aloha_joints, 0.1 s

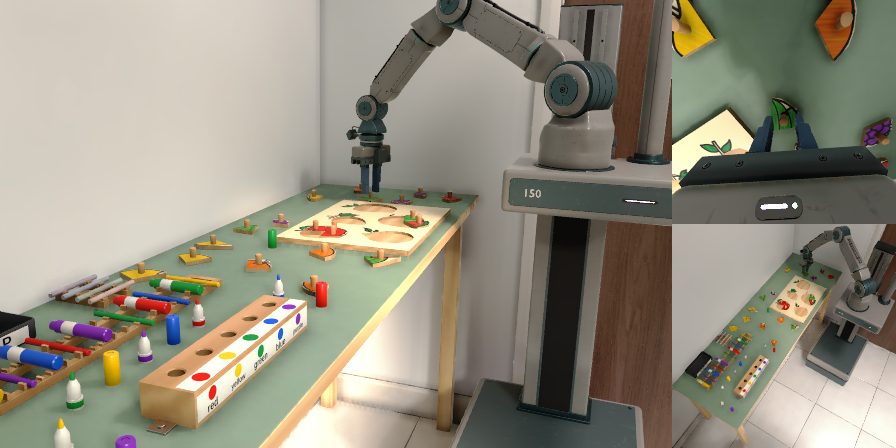R joints 120 56 12 87 -16 39 14, -158 -537 37, 0 0 -100, -91 42 0, 30. Torso joints 535. Base. Camera 1512 69 369, -89 -38 -24, -39 92 1
[2.096, 0.975, 0.213, 1.511, -0.283, 0.685, 0.245, 0.27, 0.535, 0.000, 0.000, 0.000]

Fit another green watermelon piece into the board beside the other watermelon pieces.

[2.092, 0.994, 0.206, 1.507, -0.284, 0.669, 0.246, 0.27, 0.535, 0.000, 0.000, 0.000]
